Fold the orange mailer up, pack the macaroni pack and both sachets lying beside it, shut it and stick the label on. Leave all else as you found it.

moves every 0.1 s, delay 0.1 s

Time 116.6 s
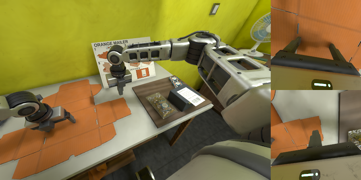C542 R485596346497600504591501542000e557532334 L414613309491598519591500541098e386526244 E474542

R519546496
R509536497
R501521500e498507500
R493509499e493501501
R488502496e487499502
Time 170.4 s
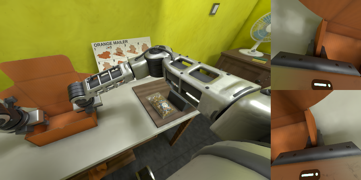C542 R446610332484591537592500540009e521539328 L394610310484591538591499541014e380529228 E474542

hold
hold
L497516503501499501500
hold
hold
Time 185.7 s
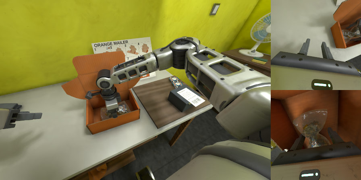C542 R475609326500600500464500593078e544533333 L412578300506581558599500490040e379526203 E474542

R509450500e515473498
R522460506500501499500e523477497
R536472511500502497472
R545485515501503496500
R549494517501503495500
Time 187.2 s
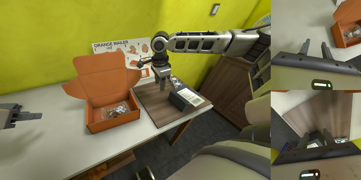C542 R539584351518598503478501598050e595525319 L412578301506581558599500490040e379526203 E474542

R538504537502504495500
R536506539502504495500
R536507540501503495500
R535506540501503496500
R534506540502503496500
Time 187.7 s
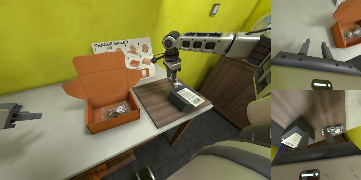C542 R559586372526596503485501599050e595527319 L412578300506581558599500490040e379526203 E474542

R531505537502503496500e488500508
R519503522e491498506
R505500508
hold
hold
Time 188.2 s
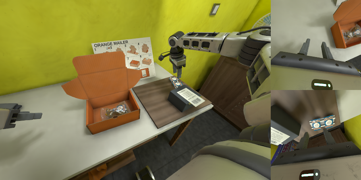C542 R570588383530595503488500599050e592527321 L412578301506581558599500490040e379526203 E474542

hold
hold
hold
R499500501
hold
R499500500
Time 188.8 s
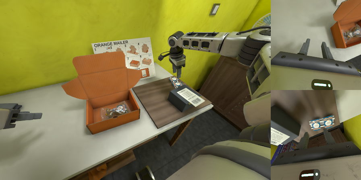C542 R569588384530595504488500599050e592527322 L412578301506581558599500490040e379526203 E474542

hold
hold
R505511501
R513528503
R517537504
R516535503
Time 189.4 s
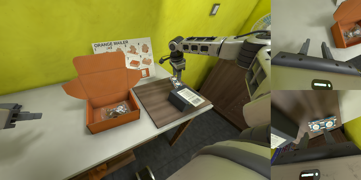C542 R573596384530595503488500599050e592529322 L412578301506581558599500490040e379526203 E474542

R512530502
R509525501
R506517501
hold
R500501500
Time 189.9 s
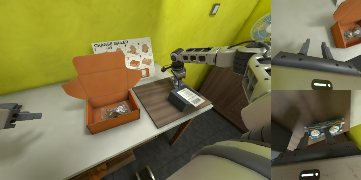C542 R578609385530595503488500599050e592534322 L412578301506581558599500490040e379526203 E474542

R499499500500500500461
hold
hold
R500500500
hold
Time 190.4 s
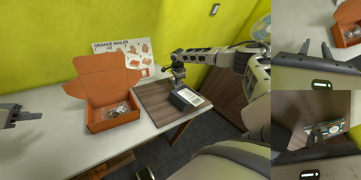C542 R578609385530595503488500599011e592534322 L412578301506581558599500490040e379526203 E474542

hold
hold
hold
hold
hold
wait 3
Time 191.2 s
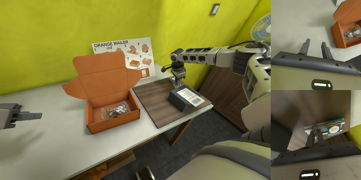C542 R578609385530595503488500599011e592534322 L412578301506581558599500490040e379526203 E474542

hold
hold
hold
hold
hold
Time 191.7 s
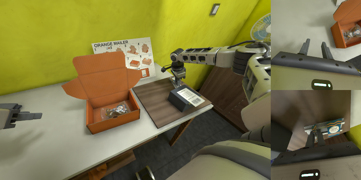C542 R578609385530595503488500599011e592534322 L412578301506581558599500490040e379526203 E474542

hold
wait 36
R501500500
hold
hold
R500501500500500500497
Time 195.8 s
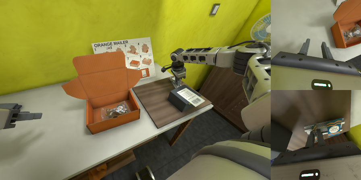C542 R578609385530595503488500599011e592534322 L412578301506581558599500490040e379526203 E474542

hold
R500500500500500500497
hold
hold
R501494499
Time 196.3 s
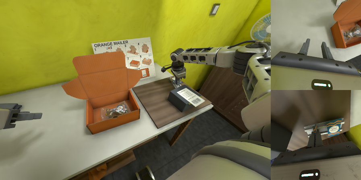C542 R578608385530595504488500599002e592534322 L412578301506581558599500490040e379526203 E474542

R501483499
R501471498500500500496e506487495
R501464495
R502460493
R503460492500500500508
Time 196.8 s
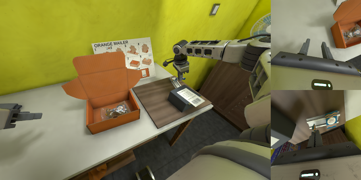C542 R578596384530595504488500599002e595530320 L412578301506581558599500490040e379526203 E474542

R503470494
hold
R500498500500500499500
hold
hold
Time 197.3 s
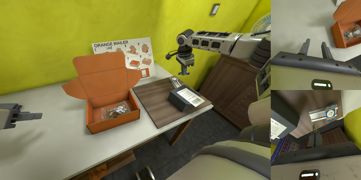C542 R579586382531595504488500599002e598528317 L412578300506581558599500490040e379526203 E474542

hold
R484499485500499500500
R467498471500497500500
R460496464500497500500e504496496
R459497464499497501500e500494499
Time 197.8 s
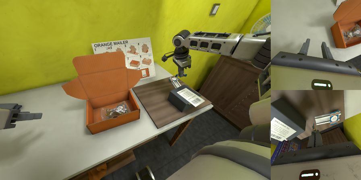C542 R571585374531595505485499599002e599528316 L412578301506581558599500490040e379526203 E474542

R459497465499497501500
R459497465499497500500
R458497466499498500500
R457498467500498500500
R455499470500497500500e477491514
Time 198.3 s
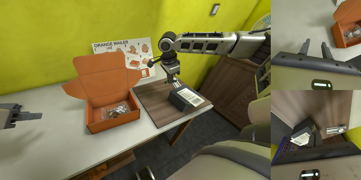C542 R549583356531595506480500598002e597525318 L412578301506581558599500490040e379526203 E474542

R454500473499497501500e471490516
R452501477499497501500e466490517
R451502479499497500500
R450502481500497500500
R449502482500497501500
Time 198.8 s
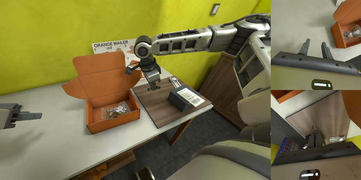C542 R524584342531595508475500597002e580521326 L412578301506581558599500490040e379526203 E474542

R450502482500497501500
R450502482500497501500
R450502482500497500500e450497504
R450502482500497500500e449498501
R450502482500497501500e449499497
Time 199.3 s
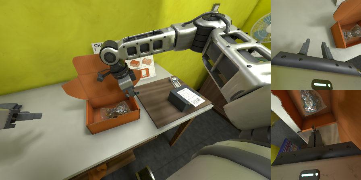C542 R497584333530595509470500595002e554520332 L412578300506581558599500490040e379526203 E474542

R450503482500497501500
R451504482500496500500
R453508483500496500500
R464518488
R477529494
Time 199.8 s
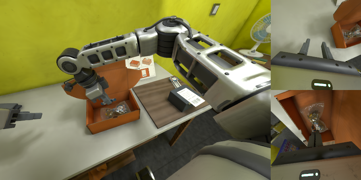C542 R470589323530595511464501593002e524523327 L412578301506581558599500490040e379526203 E474542

R489535499
R495535502e492516498
R499522502
R500508501
hold
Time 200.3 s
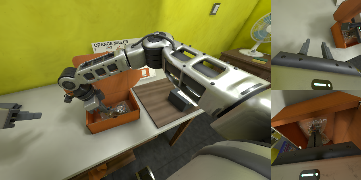C542 R467602323529595511464500593002e520530325 L412577300506581558599500490040e379526203 E474542

hold
hold
hold
hold
hold
R500500500500500500540
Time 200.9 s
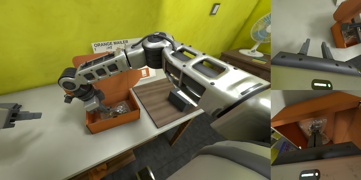C542 R467602323529595511464500593002e520530326 L412577301506581558599500490040e379526203 E474542

R500500500500500500540
R500500500500500500529
hold
R502490500
R505469499
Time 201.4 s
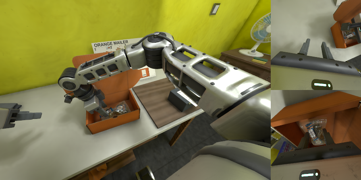C542 R467601323529595511464500593046e520530326 L412577301506581558599500490040e379526203 E474542

R513457502500500501504
R526462507500501500500
R538475513500502500500e539482510
R546488516500502500500e545488510
R550496518500503499500e548493508
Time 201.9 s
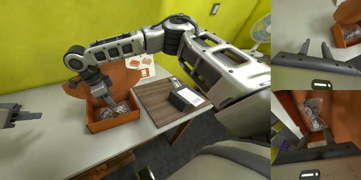C542 R480585326528595511466499594050e532521329 L412578301506581559599500490040e379526203 E474542

R550499518500503499500
R550498518500503500500
R550498518500503500500
R551498519500503499500
R550499519500503499500
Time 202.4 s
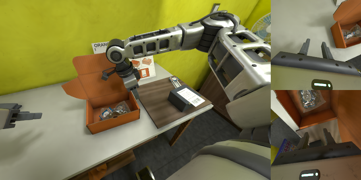C542 R506584336529595509471499596050e559519331 L412577301506581558599500490040e379526203 E474542

R550499518500503499500e547500488
R550498518500503500500
R549498520500503500500
R548500524500503499500
R544501529500503499500
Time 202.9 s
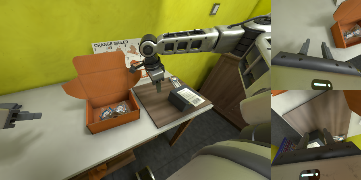C542 R533583347529595508476500597050e584521325 L412577301506581558599500490040e379526203 E474542

R540501534500503499500
R536503539500503500500e510502494
R531504543500503500500
R527504546
R525505547501502499500
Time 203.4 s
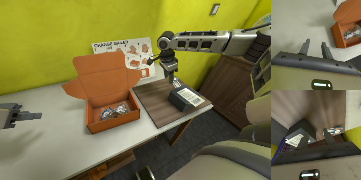C542 R552585367530595505481501598050e593524320 L412578301506581559599500490040e379526203 E474542

R524505547501503499500
R524505547501503500500
R523505546501502500500
R521505544501502500500
R518504539501502500500
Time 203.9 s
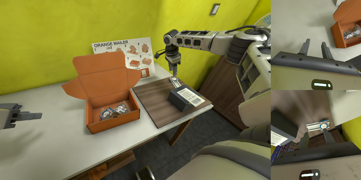C542 R566587391530595504486501599050e585527325 L412578300506581558599500490040e379526203 E474542

R511502524
R502501509
R498500502
hold
R500503501
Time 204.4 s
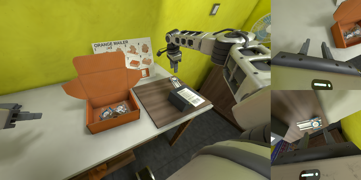C542 R570588399530595504488500599050e576529329 L412578301506581558599500490040e379526203 E474542

R505518501
R510533501e499511502
R512538501
R510533502
R509527501
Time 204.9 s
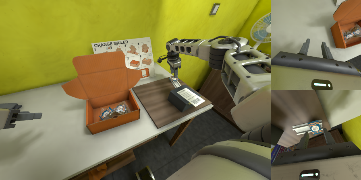C542 R574601400530595504487500599050e576533330 L412578301506581558599500490040e379526203 E474542

R507522501
R504513501
hold
hold
R499500500500500500461
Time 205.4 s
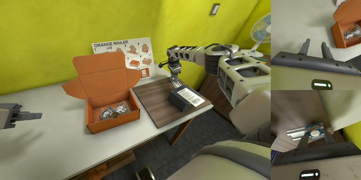C542 R576609400530595504487500599050e575539330 L412578301506581558599500490040e379526203 E474542

R500500500
hold
hold
hold
hold
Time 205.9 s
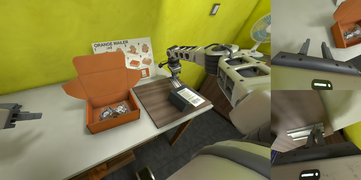C542 R576609400530595504487500599011e575539330 L412578301506581558599500490040e379526203 E474542

R500500500500500500497
R500500500500500500508
R500500500500500500497
R500500500500500500497
R500500500500500500497
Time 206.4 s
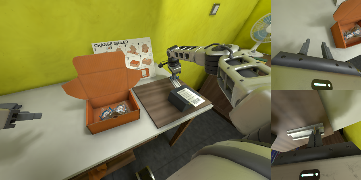C542 R576609400530595504487500599002e575539330 L412578301506581558599500490040e379526203 E474542

hold
hold
R500500500500500500508
R500494500
R500483499
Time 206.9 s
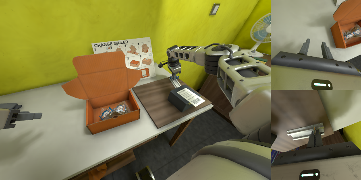C542 R576609400530595504487500599002e575539330 L412578301506581558599500490040e379526203 E474542

R501472497
R502464495
R503461493
R503460492
R503469494e509484494
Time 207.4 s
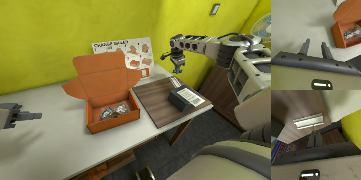C542 R577592398530595504487500599002e581531328 L412578301506581558599500490040e379526203 E474542

R501485497
R500497499
hold
hold
hold
R488499482500499500500
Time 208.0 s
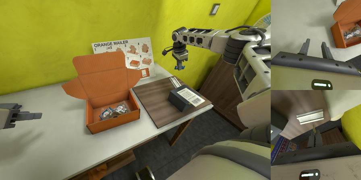C542 R577586397530595504488500599002e583527326 L412578301506581558599500490040e379526203 E474542

R475498463500498500500
R469496453500497500500
R469497453499497500500
R469497454499497500500e515496489
R469497454499497501500e510495492
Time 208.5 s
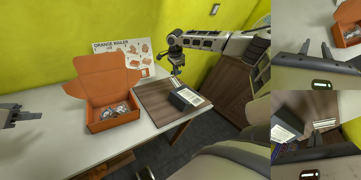C542 R564585377531595506483500599002e594526320 L412578301506581558599500490040e379526203 E474542

R468497454499497501500
R466498455499497500500
R463498459499497500500
R459499463499497500500
R454500468499497500500e475491515
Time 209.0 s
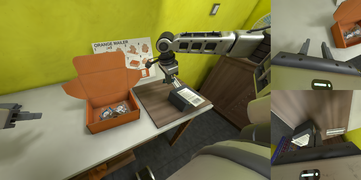C542 R544583352530595508476500597002e593524320 L412577301506581558599500490040e379526203 E474542

R451501473500497500500e467490518
R449502478500497501500e461491518
R449503480499497501500
R448503481499497500500
R448502482500497500500
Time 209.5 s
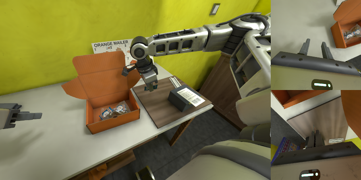C542 R520584341530595509472500596002e577520327 L412577300506581558599500490040e379526203 E474542

R448503482500496501500
R449503482500496501500e450497505
R449504482500497501500
R451507483500497500500
R462518487
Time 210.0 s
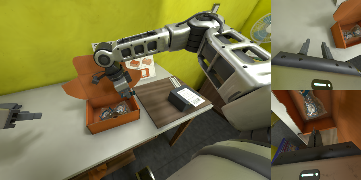C542 R493586331529595510466500594002e550519332 L412578301506581558599500490040e379526203 E474542

R474529493500498501500
R487536498
R494535500e490516500
R498523501
hold
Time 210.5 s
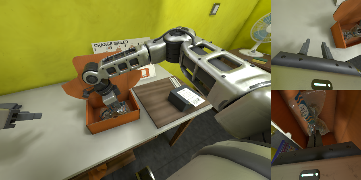C542 R483601328529595511464500593002e536528331 L412577300506581558599500490040e379526203 E474542

hold
hold
hold
hold
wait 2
R500500500500500500540
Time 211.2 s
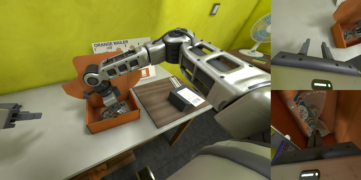C542 R483602328529595511464500593002e535528331 L412577301506581558599500490040e379526203 E474542

R500500500500500500540
R500500500500500500540
R500501500500500500540
R500501500500500500540
R500500500500500500540
R500500500500500500523
hold
